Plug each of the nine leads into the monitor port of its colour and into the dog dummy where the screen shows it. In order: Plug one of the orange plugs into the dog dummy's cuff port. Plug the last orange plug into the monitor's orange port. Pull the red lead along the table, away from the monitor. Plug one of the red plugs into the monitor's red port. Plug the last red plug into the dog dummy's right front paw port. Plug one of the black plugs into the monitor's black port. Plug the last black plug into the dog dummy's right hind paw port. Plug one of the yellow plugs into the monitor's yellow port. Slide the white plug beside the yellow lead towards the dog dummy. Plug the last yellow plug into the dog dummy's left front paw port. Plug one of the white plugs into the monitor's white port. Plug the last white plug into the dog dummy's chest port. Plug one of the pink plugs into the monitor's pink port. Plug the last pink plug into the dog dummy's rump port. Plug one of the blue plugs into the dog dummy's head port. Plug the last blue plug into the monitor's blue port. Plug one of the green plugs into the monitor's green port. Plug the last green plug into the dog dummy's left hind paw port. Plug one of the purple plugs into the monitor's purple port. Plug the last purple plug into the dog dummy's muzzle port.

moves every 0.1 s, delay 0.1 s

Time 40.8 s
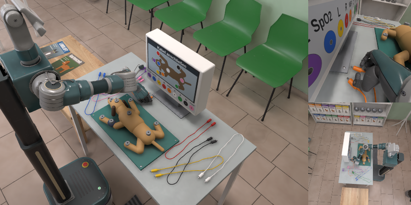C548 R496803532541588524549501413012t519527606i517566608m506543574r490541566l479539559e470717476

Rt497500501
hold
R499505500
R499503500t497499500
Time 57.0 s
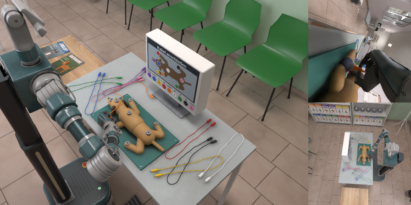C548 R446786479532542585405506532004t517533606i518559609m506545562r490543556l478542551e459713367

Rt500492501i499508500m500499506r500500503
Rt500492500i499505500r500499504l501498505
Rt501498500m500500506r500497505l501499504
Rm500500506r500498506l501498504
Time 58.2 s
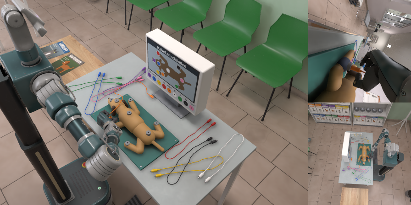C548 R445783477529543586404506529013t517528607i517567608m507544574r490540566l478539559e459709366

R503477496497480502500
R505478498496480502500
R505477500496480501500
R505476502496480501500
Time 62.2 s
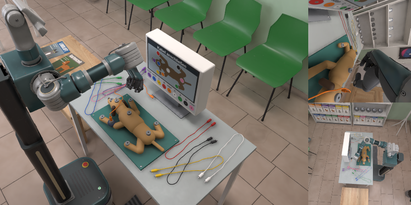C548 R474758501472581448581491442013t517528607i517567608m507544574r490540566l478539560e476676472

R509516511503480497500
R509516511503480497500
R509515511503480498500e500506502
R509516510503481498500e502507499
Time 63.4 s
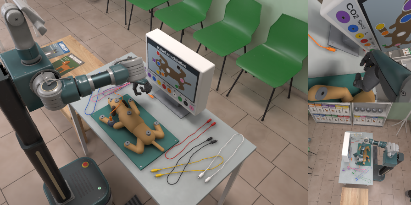C548 R490779515523589460596486525013t517528607i517567608m507544574r490540566l478539560e481691465

R510516509505480500500
R510516509504480500500
R510516509504480501500
R510516509504481502500
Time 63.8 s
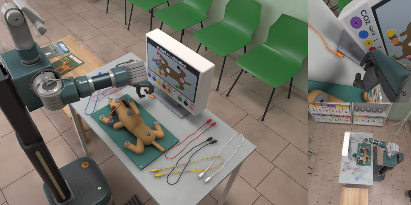C548 R495785519532590471587484547013t517528607i517567608m507544574r490540566l478539560e482691462

R510514508503482502500e508513478
R508512507503484501500
R507511506503488501500
R506508506502492500500
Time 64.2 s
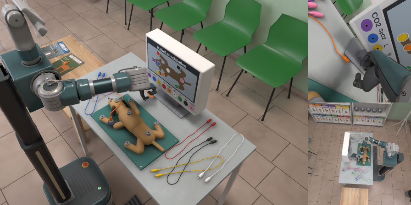C548 R499791523535592484573484567013t517528607i517567608m507544574r490540566l478539560e485695455

R503506504501496500500
hold
hold
hold
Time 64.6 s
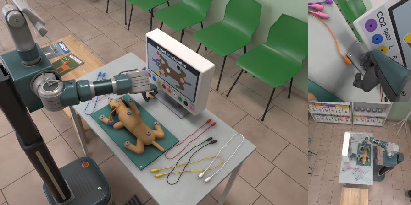C548 R501794525536592488567483572013t517528607i517567608m507544574r490540566l478539560e485697454

R499502507
R498506515500501500500
R497511521500502500500
R497513521
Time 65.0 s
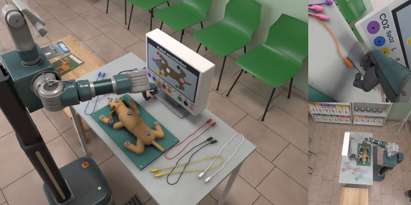C548 R501796528536593488568483571013t517528607i517567608m507544574r490540566l478539560e484698456

R499513515
R501512507
R501509502
R499507500
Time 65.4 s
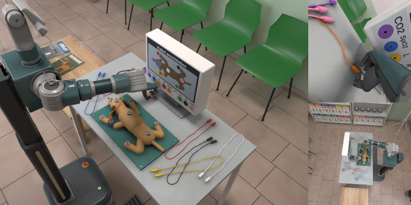C548 R501802534536593487569483570013t517528607i517567608m507544574r490540566l478539560e481704462

R497504498500500500500
R495502496499500501500
R494501495497500503500
R494501495496500504500
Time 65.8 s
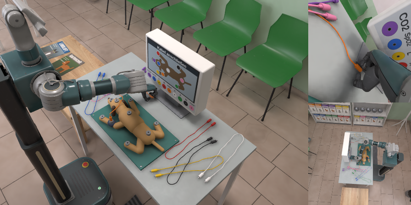C548 R500803532534593486569486571013t517528607i517567608m507544574r490540566l478539560e481705462

R494501496495500504500
R494502496495500504500
R495503497496500504500
R497502498497500503500e500504499
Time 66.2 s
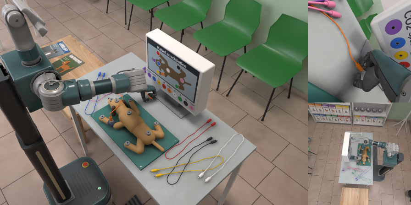C548 R498804530528594480570494571013t517528607i517567608m507544574r490540566l478539560e481703463

R498501499
R498502499499500501500
hold
hold
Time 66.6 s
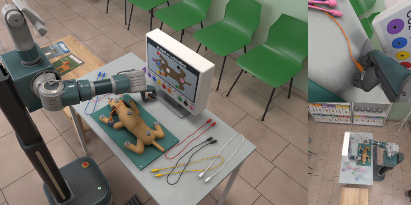C548 R498804530527594479570496571013t517528607i517567608m506544574r490540566l478539560e481704462

hold
Rt500502500i500497500
Rt500505500i501495500
hold
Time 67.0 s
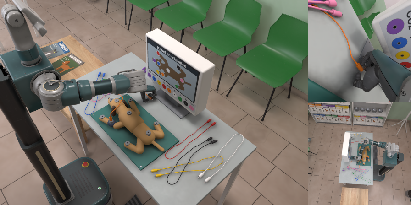C548 R498804530527594479570496571011t518529607i517566608m507544574r490540566l478539560e481704462

Ri501495500
Ri501494500
Rt500501500
Rt500501500i501495500
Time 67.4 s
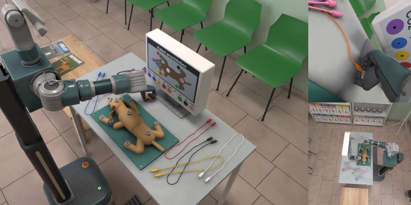C548 R497805530527594479570496571004t517533607i518560608m507544574r490540566l478539560e481704462

Rt500500499i500499500
Rt501503498i501495498m500500499r500500499l501500499
Rt501509495i501491495m500500497r500500497l501500497
Rt501513493i502487492
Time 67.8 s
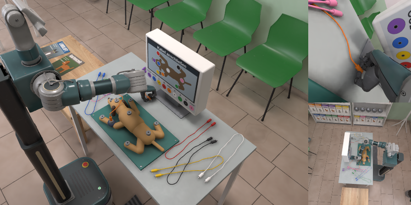C548 R498805530527594479570497571002t518534606i519558607m507544573r490540565l479539559e481704462

Rt501511495i502490494m500500497r500500497l501500497
Rt501508497i502492497m500500497r500500497l501501497
Rt501505498i501494498m500500497
Rt501506498i501493498m500500497r500500497l500500498
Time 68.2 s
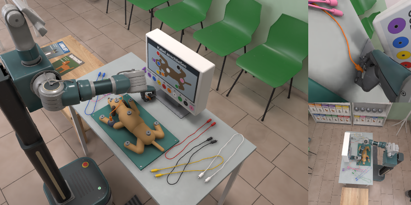C548 R498805530527594478570497571002t518534606i519558607m507544570r490540561l479539555e481704462

R499500500t501508496i501491496m500500497r500500497l500500498
R499498499t501507497i501493497m500500497l500500498
R498495499t501509496i502491496m500500497r500501497l500501498
R498493499500496500500t501505497i501494497m500500497
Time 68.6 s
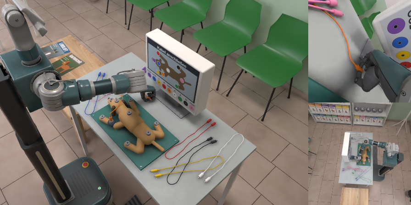C548 R497804530526594478570497571002t518534606i519558608m507544566r490540558l479540553e481704462

R498494500500491500500l500501499
R497495499499486500500m500501498r499501499l500501499e506502484
R496495499499482499500e507503480
R494496498499480500500e507506477
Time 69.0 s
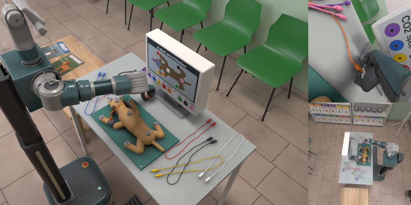C548 R497802530530594482559497581002t518534606i518558608m507545563r490542556l478541551e483702458

R493497498500480500500r500502499e507507473
R493499498500480500500e506509473
R493499498500479500500l500501500e504509477
R492499498499480500500e503508477
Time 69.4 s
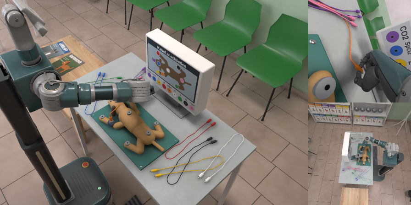C548 R495801529534593490533498594003t518534606i518558608m507545563r490543556l478541551e486705448

R493499498500480500500e502510478
R494500496500480500500e502509477
R497499495500480499500t500506497i501493496e502504479
R499499495500480499500i501494497e502498486
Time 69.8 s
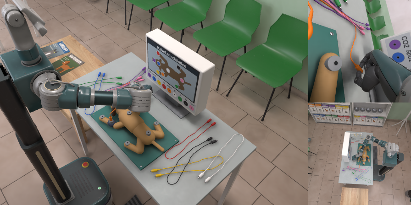C548 R493801528537593501501498600003t518534606i518558608m507545563r490543556l478542551e487708436

R502500497500480500500e502490495
R504500499500480500500
R505500501500479499500
R504501502499480499500
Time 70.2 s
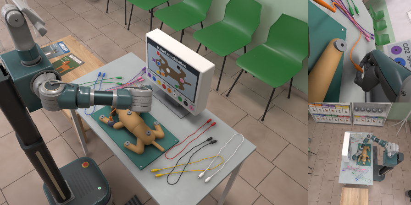C548 R494801528536593511475498597002t518534606i518558608m507545563r490543556l478542551e488705436

R504500503499480500500
R504499503500480500500
R504499503500480499500
R503500503500480499500
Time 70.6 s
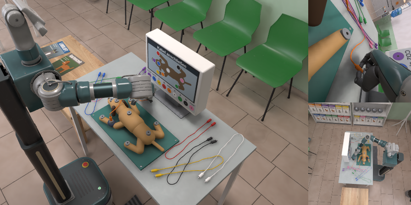C548 R496801529532592522445499584002t518534606i518558608m507545563r490543556l478542551e487694447

R503500504500480500500
R503500503500482500500
R502501502499485499500
R502505503499490499500
